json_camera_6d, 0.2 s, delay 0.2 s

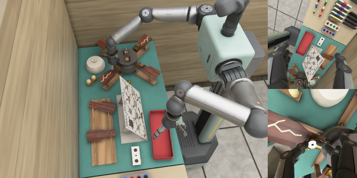R -153 -169 1819, 2 48 87, 17 -86 47, 19, tips 0 -19 144, 23 77 145, 0 18 146, -23 77 145. L 169 197 1150, 1 56 83, -89 39 -25, 126, tips 0 76 145, 23 -74 147, 0 -74 147, -23 -74 147. Base. Camera 1565, 0 -56 -83
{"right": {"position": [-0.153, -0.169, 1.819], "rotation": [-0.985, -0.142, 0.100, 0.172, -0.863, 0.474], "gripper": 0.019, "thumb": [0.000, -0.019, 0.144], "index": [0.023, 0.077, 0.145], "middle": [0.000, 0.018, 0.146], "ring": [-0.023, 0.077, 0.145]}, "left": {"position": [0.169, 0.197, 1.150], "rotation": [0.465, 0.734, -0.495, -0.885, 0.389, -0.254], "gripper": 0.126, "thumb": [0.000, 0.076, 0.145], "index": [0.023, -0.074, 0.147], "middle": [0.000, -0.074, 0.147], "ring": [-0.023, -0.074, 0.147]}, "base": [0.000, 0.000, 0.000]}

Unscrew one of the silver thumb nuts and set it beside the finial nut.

{"right": {"position": [-0.151, -0.169, 1.818], "rotation": [-0.968, 0.214, -0.135, -0.252, -0.847, 0.467], "gripper": 0.021, "thumb": [0.000, -0.020, 0.144], "index": [0.023, 0.077, 0.145], "middle": [0.000, 0.019, 0.146], "ring": [-0.023, 0.077, 0.145]}, "left": {"position": [0.170, 0.197, 1.150], "rotation": [0.465, 0.734, -0.496, -0.885, 0.389, -0.255], "gripper": 0.126, "thumb": [0.000, 0.076, 0.145], "index": [0.023, -0.074, 0.147], "middle": [0.000, -0.074, 0.147], "ring": [-0.023, -0.074, 0.147]}, "base": [0.000, 0.000, 0.000]}
